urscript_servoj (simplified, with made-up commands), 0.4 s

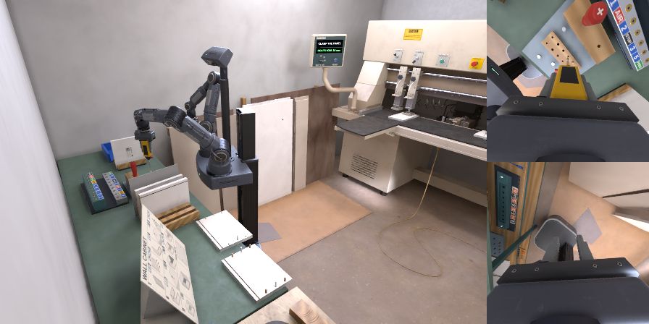R joints 24 -18 -34 133 -26 48 2, 151 -417 157, 0 0 -100, -71 -71 0, 34. L joints -9 44 39 80 -42 82 118, 484 6 236, 0 0 -100, 89 -47 0, 42. Torso joints 576. Base. Camera 398 1768 946, -26 -86 -43, -96 29 -1
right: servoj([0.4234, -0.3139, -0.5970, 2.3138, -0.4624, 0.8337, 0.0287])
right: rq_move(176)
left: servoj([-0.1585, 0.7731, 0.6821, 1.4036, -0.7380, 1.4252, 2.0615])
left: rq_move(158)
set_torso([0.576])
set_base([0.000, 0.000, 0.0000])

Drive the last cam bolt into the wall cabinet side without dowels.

right: servoj([0.4244, -0.3127, -0.5997, 2.3170, -0.4629, 0.8280, 0.0272])
left: servoj([-0.0417, 0.5599, 0.7767, 1.5801, -0.6466, 1.4556, 1.9591])
left: rq_move(181)
set_torso([0.577])
set_base([0.000, 0.000, -0.0002])
